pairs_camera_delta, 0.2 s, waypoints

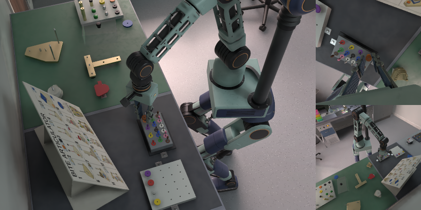R -51 41 1304, 2 59 81, -89 -35 28, 25. Base. Camera 1138, -1 -59 -80

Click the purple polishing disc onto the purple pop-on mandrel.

position x=+0 y=-1 z=-2 rotation rx=-0.1 ry=+0.1 rz=+0.0 grip=+10 | base forward=+0 left=+0 turn_left=+0.0
